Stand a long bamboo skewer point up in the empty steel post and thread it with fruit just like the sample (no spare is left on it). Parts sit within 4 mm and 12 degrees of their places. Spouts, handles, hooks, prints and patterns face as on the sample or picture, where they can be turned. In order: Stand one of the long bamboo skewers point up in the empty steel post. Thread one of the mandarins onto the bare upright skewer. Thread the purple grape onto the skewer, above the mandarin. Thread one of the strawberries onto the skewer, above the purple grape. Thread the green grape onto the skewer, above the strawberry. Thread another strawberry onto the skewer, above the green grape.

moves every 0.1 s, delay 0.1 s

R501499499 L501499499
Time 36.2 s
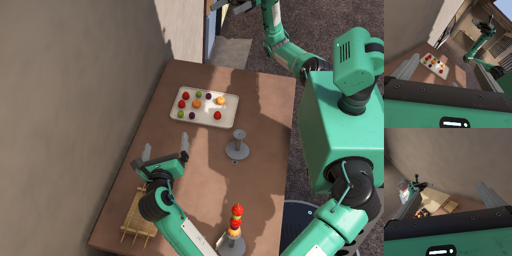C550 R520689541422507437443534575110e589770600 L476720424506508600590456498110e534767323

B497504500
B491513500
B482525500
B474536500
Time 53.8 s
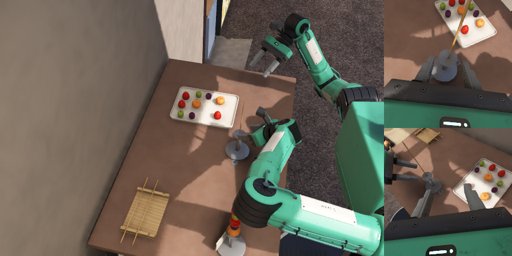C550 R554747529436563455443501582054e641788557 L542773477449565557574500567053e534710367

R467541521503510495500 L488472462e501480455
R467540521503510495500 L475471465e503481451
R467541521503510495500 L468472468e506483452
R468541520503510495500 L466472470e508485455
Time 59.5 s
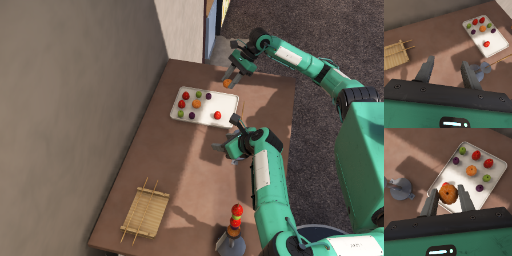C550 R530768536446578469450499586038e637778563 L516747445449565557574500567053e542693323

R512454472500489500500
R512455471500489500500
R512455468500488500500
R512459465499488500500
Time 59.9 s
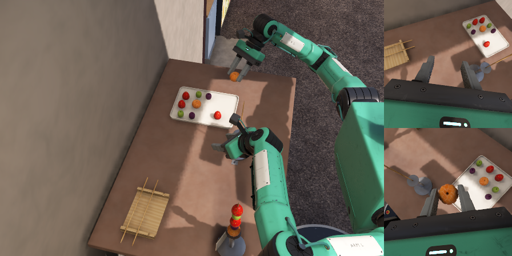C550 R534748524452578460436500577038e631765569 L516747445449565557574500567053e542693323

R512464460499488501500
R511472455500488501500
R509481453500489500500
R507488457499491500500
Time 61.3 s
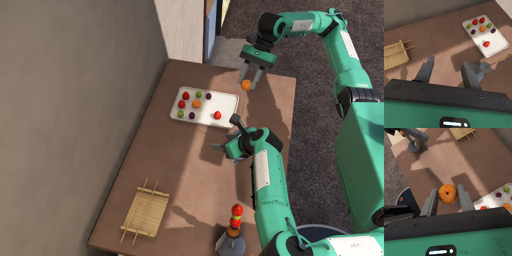C550 R540733494464578448418500557038e630723574 L516747445449565557574500567053e542693323

R500500489
R498501478
R497502474
R497503476
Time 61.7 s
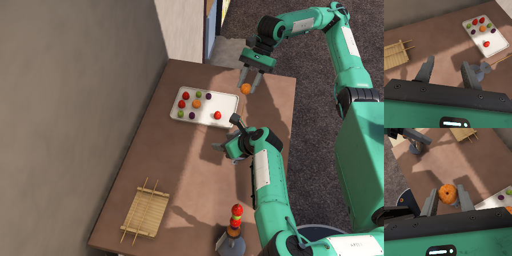C550 R539734489464578448418500557038e630716573 L516747445449565557574500567053e542693323

R498506485
R500507495500500501500
R501507500
R502507500
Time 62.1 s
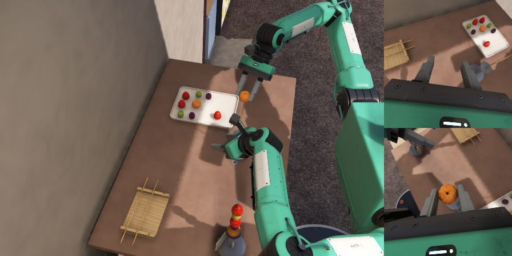C550 R538737484464578449418500557038e629707571 L516747445449565557574500567053e542693323

R501509498
R501513498
R501521499
R501529500
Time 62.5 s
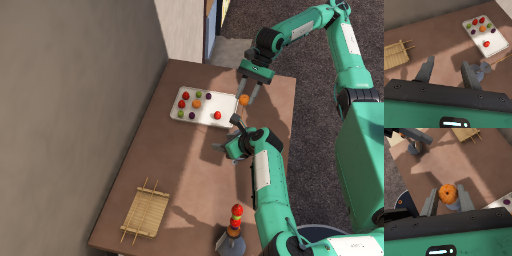C550 R538742484463578448418499557038e629710571 L516747445449564557574500567053e542693323

R501533500
R501534500
R501534499
R501534500
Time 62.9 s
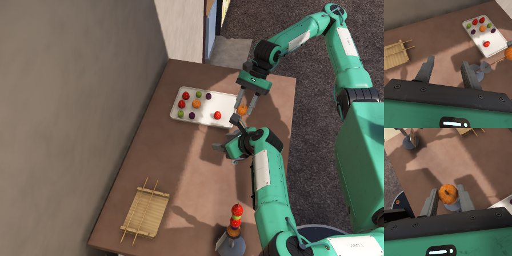C550 R538755484464577448418500557038e628718573 L516747445449564557574500567053e542693323

R501534500 L501499499
R501534500
R501534500e498508501
R501533500e498503501
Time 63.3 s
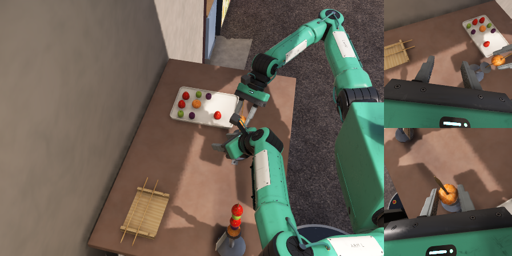C550 R538768484464577448418500557038e628724574 L516747445449564557574500567053e542693323

R501531501e497498500
R501526501e494492498
R501519501e496492499
R501512501e495492498
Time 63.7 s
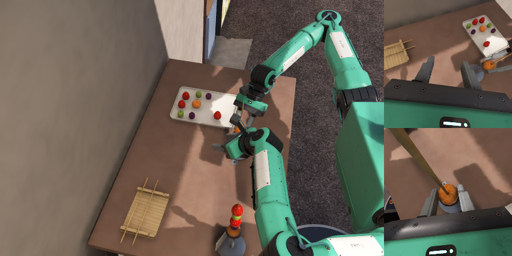C550 R538780484464577448418500557038e627725574 L516747445449565557574500567053e541693323

R500506501e496493499
Re496494499
hold
hold
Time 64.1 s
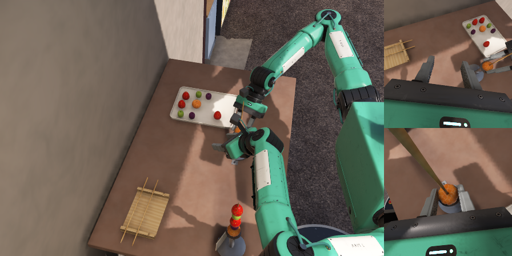C550 R538781483464577448418500557038e627725574 L516747445449564557574500567053e541693323

R501503501501501500519
hold
hold
R501500500
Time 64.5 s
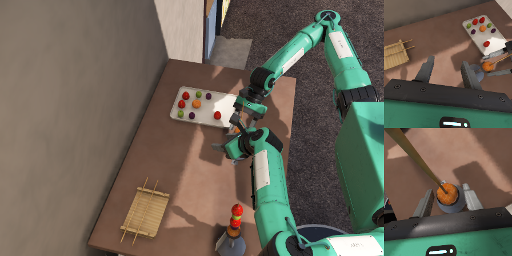C550 R538783484463577448418500558057e627725574 L516747445449565557574500567053e541693323

R502498500
R506497505
R509496510e521576499
R512496514e521576492
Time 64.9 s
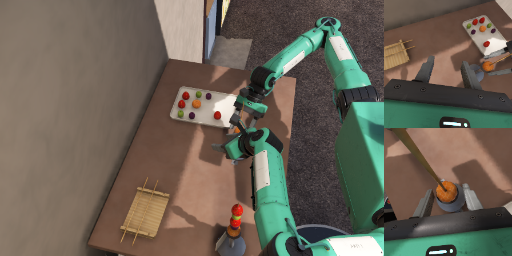C550 R539782485463577449418499558057e629733574 L516747444449564557574500567053e541693323

R516495524500502499500e528569486
R517493534501505499500
R509495544501509499500
R496498548501511499497
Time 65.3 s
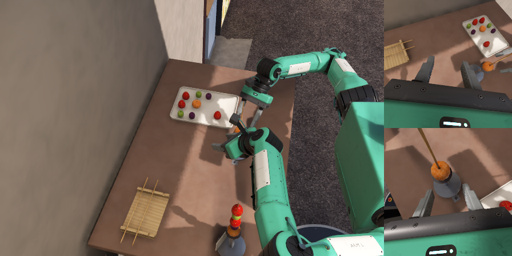C550 R545780497461578451421500562057e641765568 L516747445449564557574500567053e542693323

R483502548501512499500
R474504546501512499497
R471504544501512499500
R471503544501512499497
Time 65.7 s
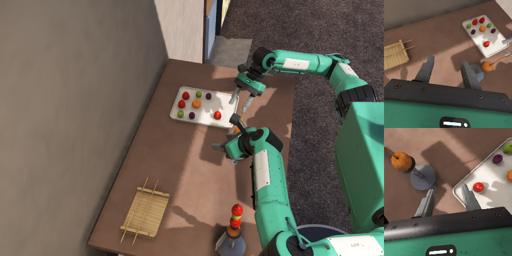C550 R537781518455579458433501574052e646771566 L516747445449565557574500567053e542693323

R471503544501512500500e491482508
R472504544501512500497e489481508
R473507543502511499500
R472510543502512500497
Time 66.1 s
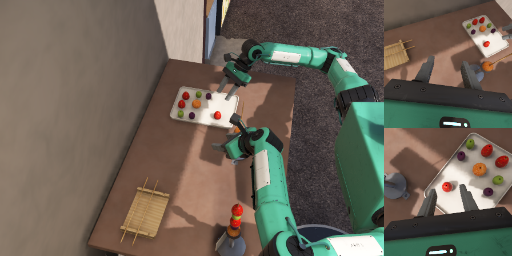C550 R524784537449580467447501585046e642765568 L516747445449564557574500567053e542693323

R474515539501512500500
R478519535501511500500
R483519528501508500500
R489516519501506500500
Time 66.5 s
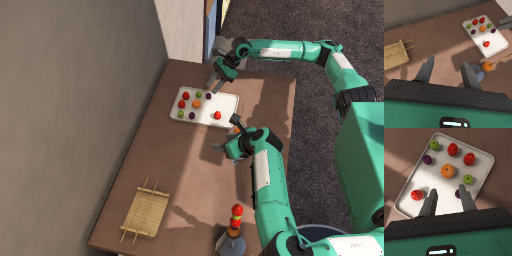C550 R513791554446581477461500592043e636758571 L516747445449565557574500567053e542693323

R495509509
R499502502501502500497
hold
hold
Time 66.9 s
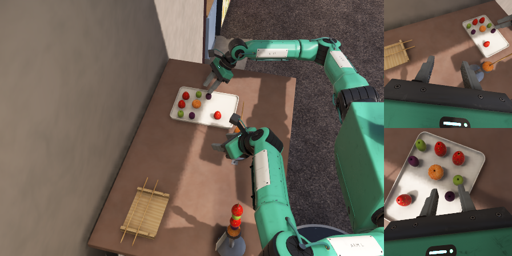C550 R511795558445581480465500594040e634755572 L516747445449565557574500567053e542693323

hold
hold
R502509499
R503518499499499501500
R503522499
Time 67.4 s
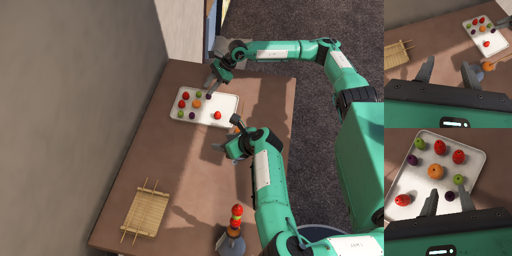C550 R511798558445581480465500594040e634755572 L516747445449564557574500567053e542693323

R502520499
R501515499
R501510499
R502504499
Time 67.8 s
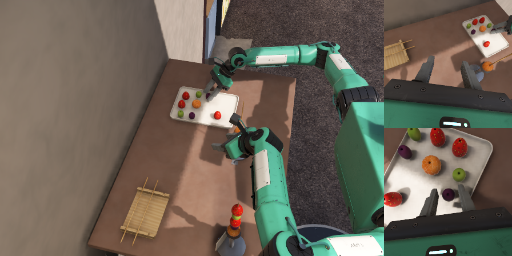C550 R511806558445581479464500593040e635759571 L516747445449565557574500567053e542693323

hold
hold
R501499499500500500497
R501499499500500500496
hold
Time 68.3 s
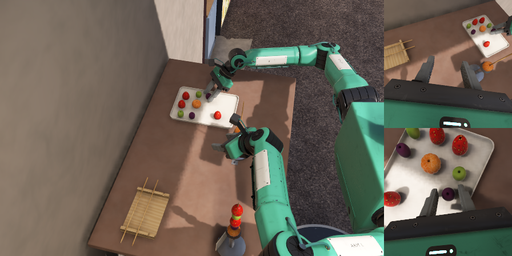C550 R511807557445581479464500593040e635760570 L516747445449565557574500567053e542693323

hold
hold
hold
R501498499500500500497
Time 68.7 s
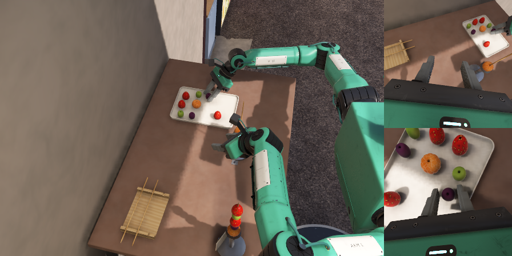C550 R511807557445581479464500593036e635760570 L516747445449565557574500567053e542693323

hold
R502499500500500500497
R502499499
R501498499500500500497
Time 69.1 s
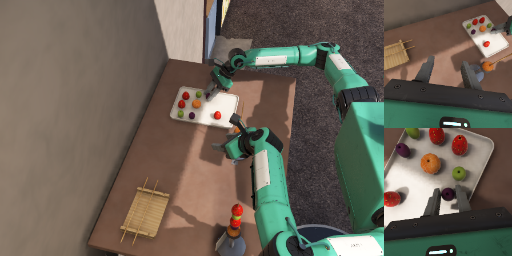C550 R511807558445581478464501593030e635759570 L516747445449565557574500567053e542693323

R501498499
R501498499501500500497
R502499499
hold
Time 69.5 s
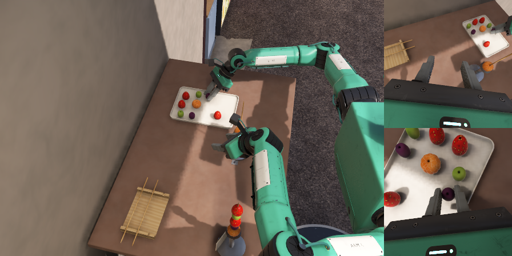C550 R511807558445581479464500593025e635759571 L516747445449565557574500567053e542693323

hold
R501498499
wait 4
R502498500
hold
hold
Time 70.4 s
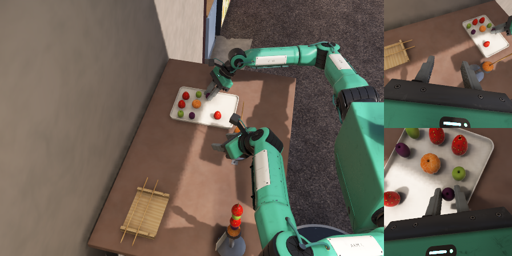C550 R511807558445581479464500593025e635759571 L516747445449565557574500567053e542693323

hold
R501487499
R502474498500499500500
R504461494500496500500
R508454488500493500500
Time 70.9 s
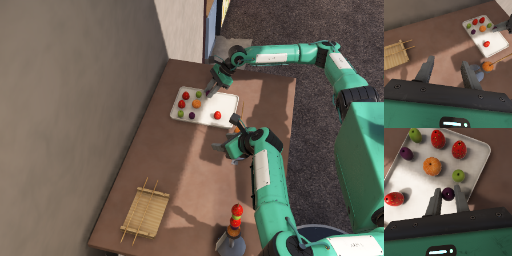C550 R511802558445581479464500593025e635757571 L516747445449565557574500567053e542693323

R512449480500491500500
R516451474500491500500
R518453470500490500500
R519455468500490500500
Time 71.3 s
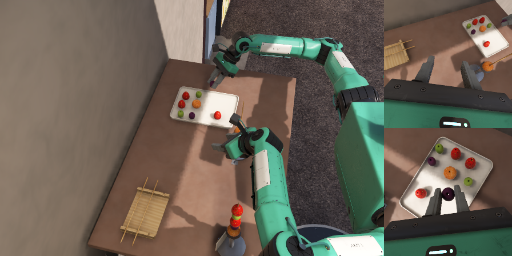C550 R516782550448581473454500589025e636755571 L516747445449565557574500567053e542693323

R519455467500490500500
R520455467500490500500
R520455467500490500500
R520455467499490500500
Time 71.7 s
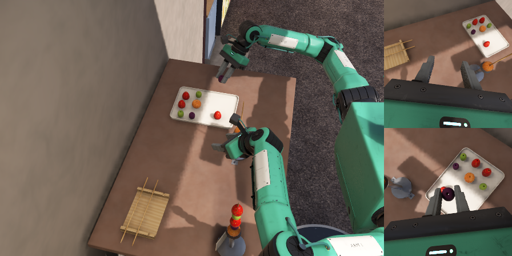C550 R523763537452581466441500581025e635753572 L516747445449565557574500567053e542693323

R519455466499490500500
R519457465500490500500
R520461460500490500500
R519468456500490500500
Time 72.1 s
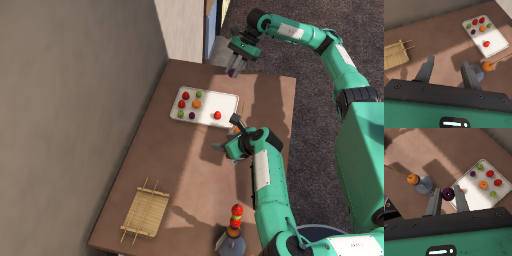C550 R531744523458581459430500572025e632744573 L516747445449565557574500567053e542693323

R518476452500490500500
R516484452500491500500
R512492459499493500500
R508497469499495500500
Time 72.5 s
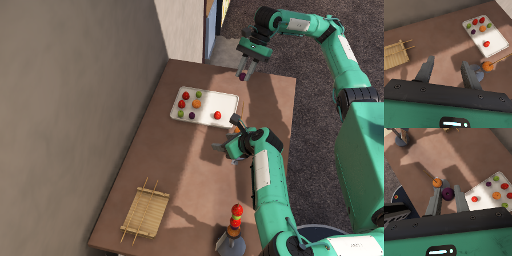C550 R539734504464581454421499561025e630729574 L516747445449565557574500567053e542693323

R505499483
hold
hold
hold
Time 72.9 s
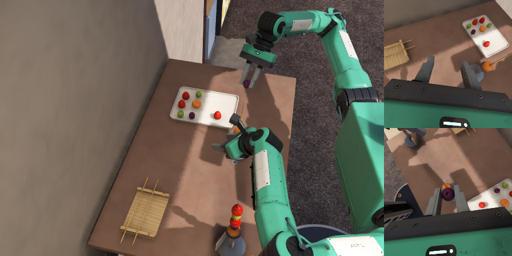C550 R541734496466581452418500558025e629723574 L516747445449565557574500567053e542693323

hold
hold
R501499498
R500499498
hold
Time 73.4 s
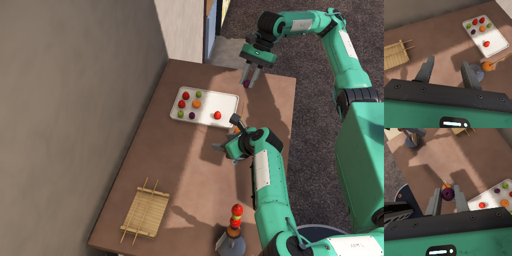C550 R541733495466581452418500558025e629723574 L516747445449565557574500567053e542693323

R501499499
hold
hold
R499499489
R497500478e493476497
